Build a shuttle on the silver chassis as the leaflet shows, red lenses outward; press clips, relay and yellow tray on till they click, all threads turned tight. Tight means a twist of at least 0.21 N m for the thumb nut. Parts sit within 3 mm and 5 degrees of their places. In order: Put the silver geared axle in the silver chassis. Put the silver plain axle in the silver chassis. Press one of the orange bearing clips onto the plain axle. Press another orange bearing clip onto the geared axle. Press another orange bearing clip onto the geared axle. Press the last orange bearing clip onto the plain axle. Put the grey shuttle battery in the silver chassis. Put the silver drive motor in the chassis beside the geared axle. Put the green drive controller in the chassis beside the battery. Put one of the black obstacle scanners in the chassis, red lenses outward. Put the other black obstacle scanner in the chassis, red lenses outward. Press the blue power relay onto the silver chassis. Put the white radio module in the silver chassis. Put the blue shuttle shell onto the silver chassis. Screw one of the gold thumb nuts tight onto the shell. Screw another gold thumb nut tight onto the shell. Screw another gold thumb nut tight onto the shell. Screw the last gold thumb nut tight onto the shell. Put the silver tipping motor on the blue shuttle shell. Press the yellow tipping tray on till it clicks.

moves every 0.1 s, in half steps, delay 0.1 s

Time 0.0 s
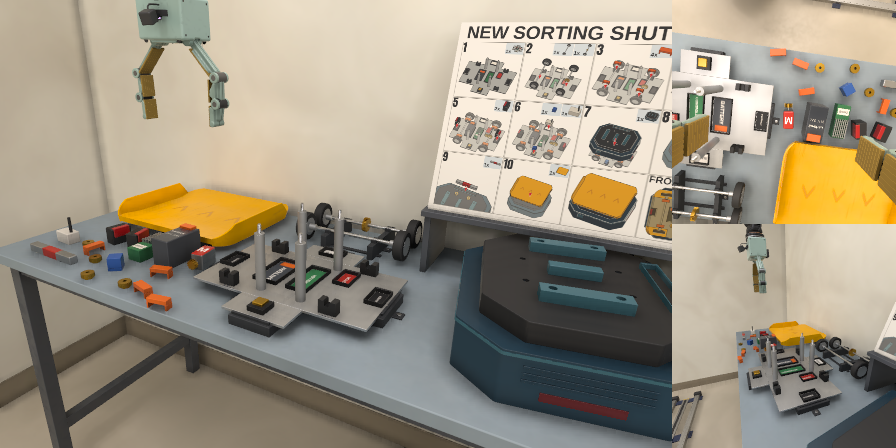C520 R418535498500600500411500546176e411396393

hold
B500505500
B500517500
B500532500
B500542500
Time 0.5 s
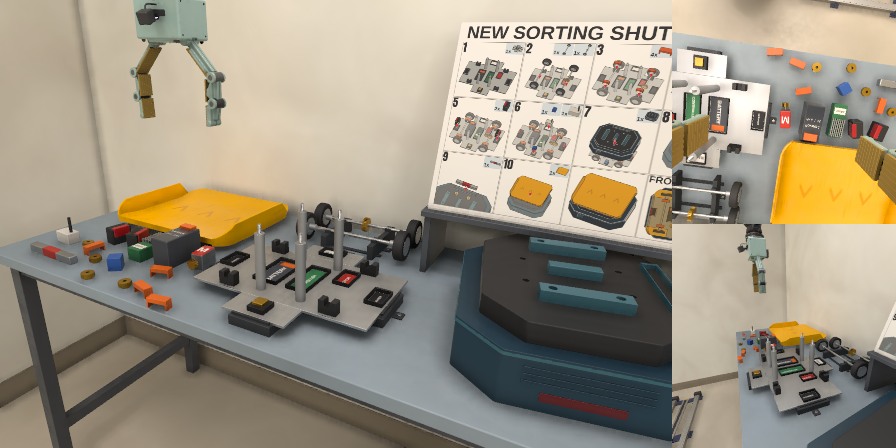C520 R415535500499600500411499546176e409396394

B500542500
B500532500
B500515500
hold
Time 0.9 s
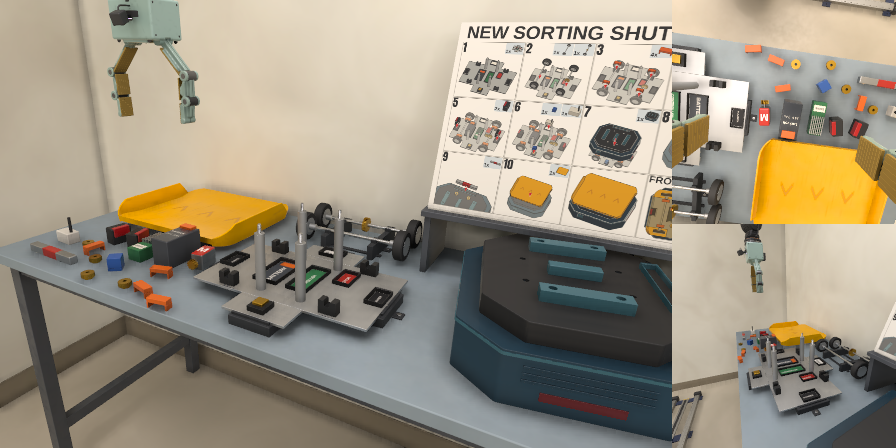C520 R400535507500600500411500546176e394396402

hold
hold
hold
hold
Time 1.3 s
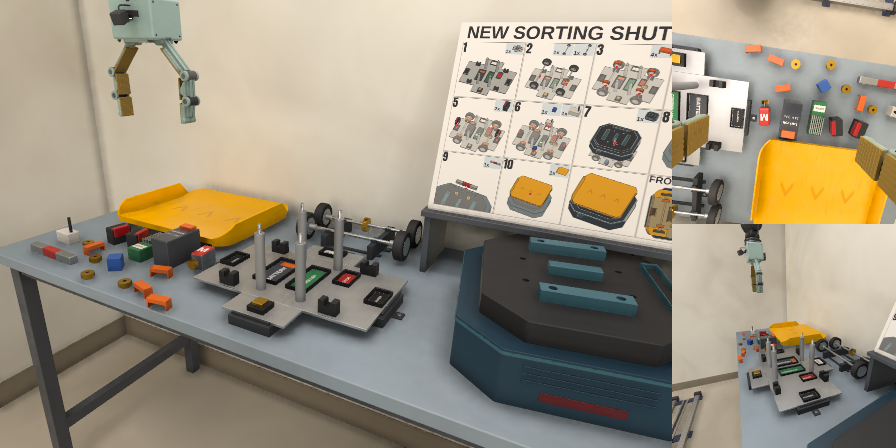C520 R401535507500600500411500546176e394396402

R523498509500498500460
R549498521501492498460
R581508534504480498460
R600518543505470496500
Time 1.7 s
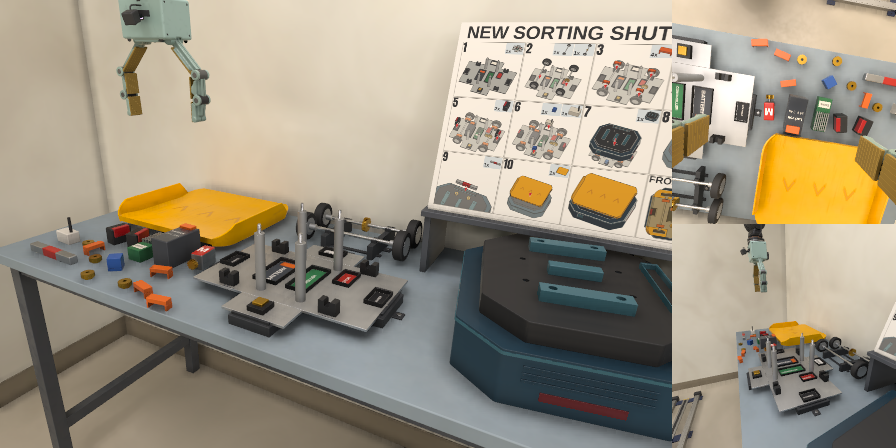C520 R407535510501600500409500542172e396397403

R613528549508464496460
R614534550509462494460
R614536548510462493460
R614538548510462490460
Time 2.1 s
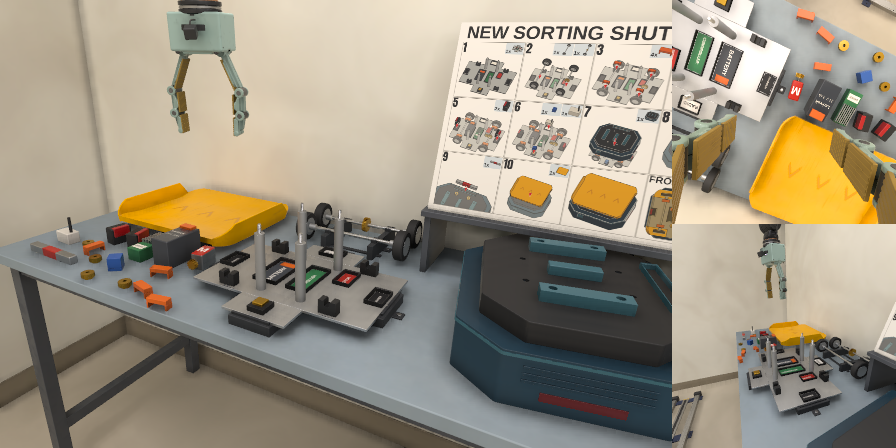C520 R430541520501600504401501516116e407405410

R611540548510462490460
R611540548510462490468
R612544546509462487500
R611548548509462487500
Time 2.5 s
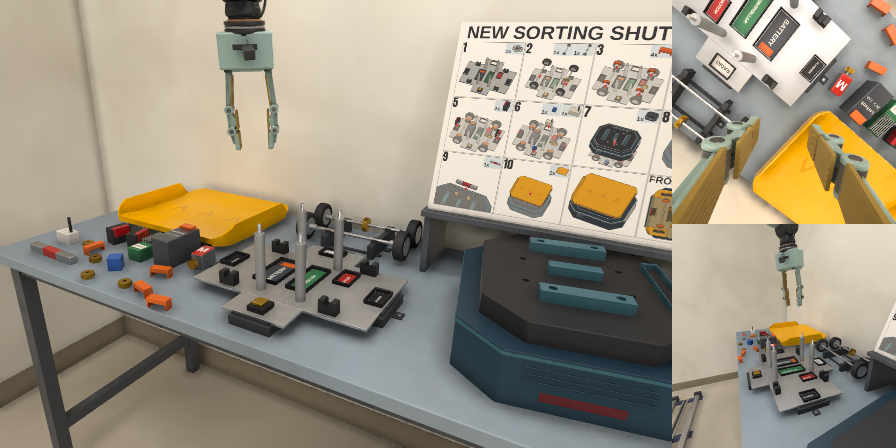C520 R454549530504599509401505487062e419415418

R608548548509462487500
R609550547509462487500
R608552546509462487500
R608554546508462486500
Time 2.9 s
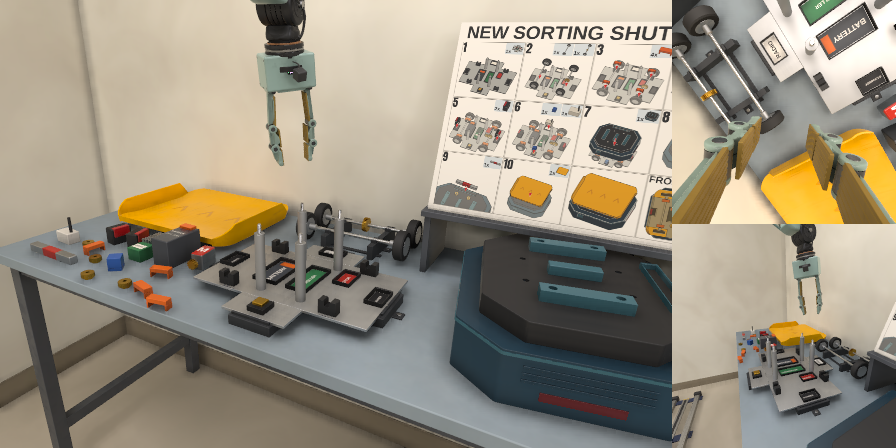C520 R476559540507599514409512460062e431428425

R605560546509462484500
R603562545509462484500
R602564544509462484500
R600572545509462484500
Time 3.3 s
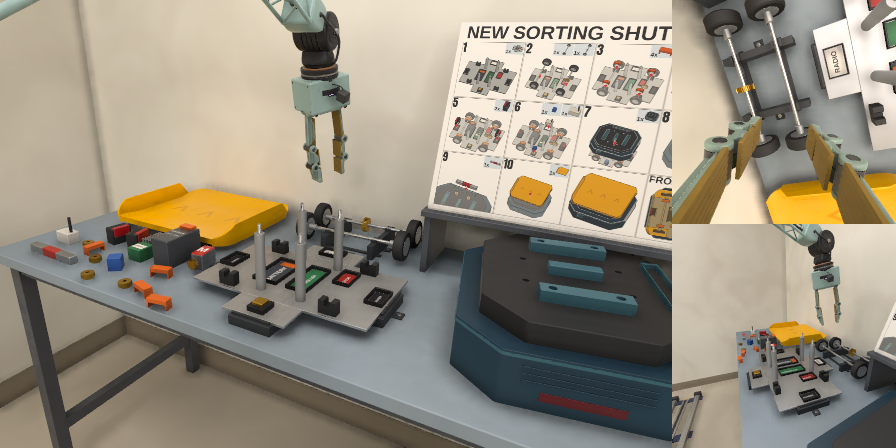C520 R498571549510598519425520437062e444445431

R593580542507462483500
R586584538508464481500
R568588532509470484500
R550584523508476486500
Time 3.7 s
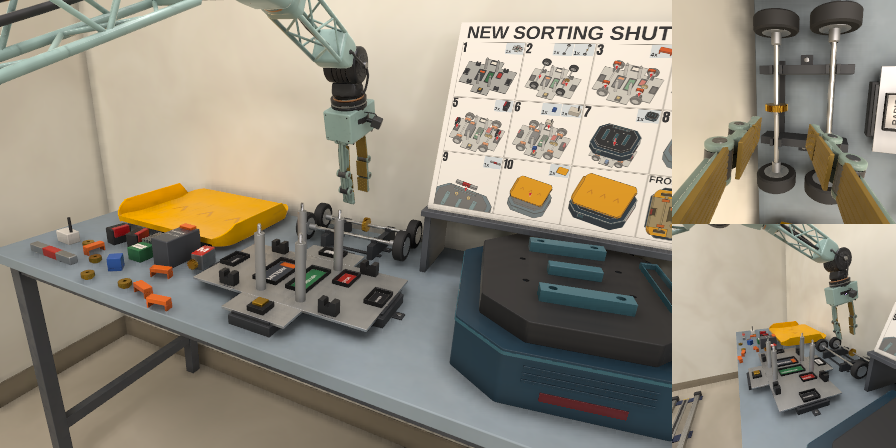C520 R517588557513596524447527420062e455466436

R528564515507486490500
R510540507
R500514503
hold
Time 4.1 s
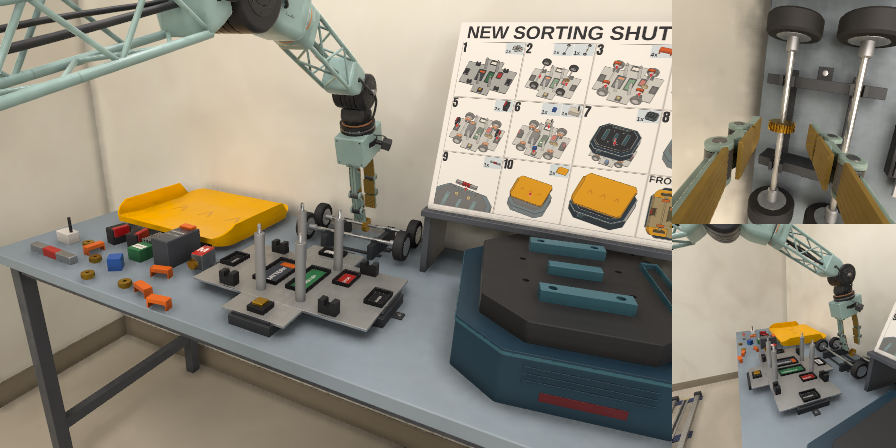C520 R522600559514595528456531416062e459477438

R499498502501500498500
hold
R499504502
R500514507
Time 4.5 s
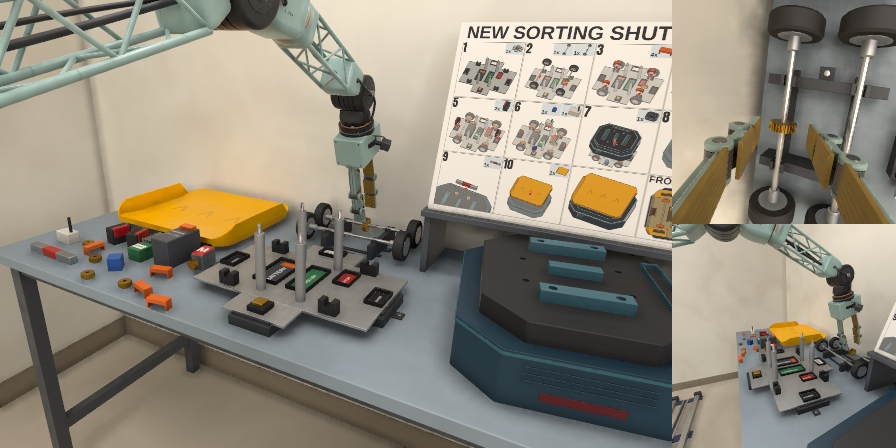C520 R522600560515595529456532416062e459476438

R501526513
R504540515
R507544515
R506542512
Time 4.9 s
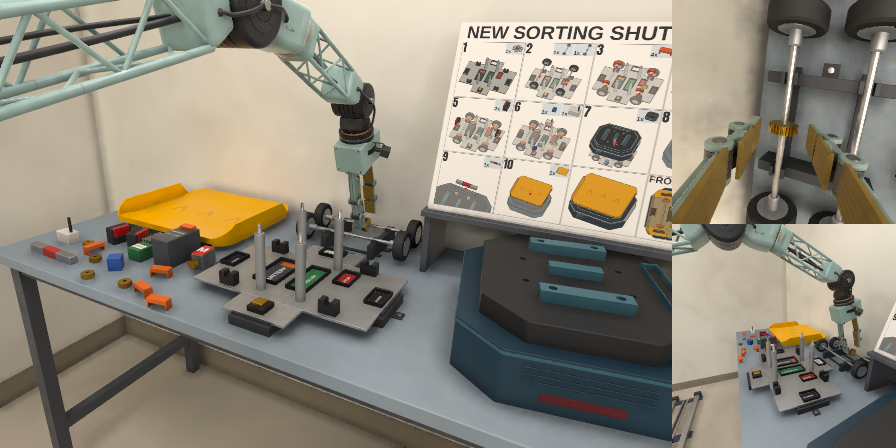C520 R522606562515595528456532416062e459483440

R506532509
R503516507
hold
hold
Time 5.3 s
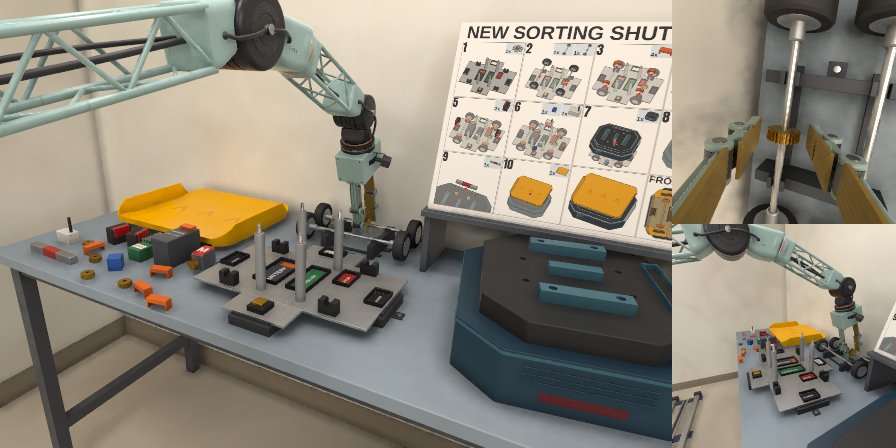C520 R523612564515595528456532416062e460491441

R500498500501500498463
hold
hold
hold
